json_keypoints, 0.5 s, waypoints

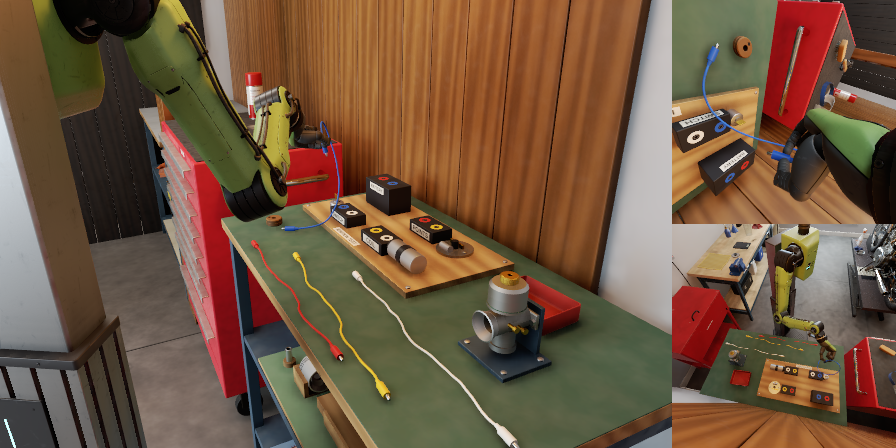R 569 -357 216, 49 -78 -40, 72 62 -33, 1, tips 18 36 106, 18 58 108, 6 45 62, -10 43 56. Base. Camera -668 -550 518, 92 13 -38, 13 -99 -3
{"arm": {"points": [510.5, -263.5, 264.3, 561.5, -363.2, 219.9, 576.2, -350.5, 213.1], "thumb": [18.1, 35.8, 105.8], "index": [18.4, 57.6, 107.5], "middle": [6.2, 45.2, 62.3], "ring": [-10.0, 43.4, 55.9]}, "base": [0.0, 0.0, 0.000]}

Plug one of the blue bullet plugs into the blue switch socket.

{"arm": {"points": [538.7, -307.8, 202.4, 592.7, -401.9, 149.9, 609.0, -389.5, 148.5], "thumb": [18.9, 45.4, 101.3], "index": [20.4, 48.1, 102.0], "middle": [6.2, 45.5, 62.8], "ring": [-10.0, 43.5, 55.9]}, "base": [-0.1, 0.0, 0.000]}
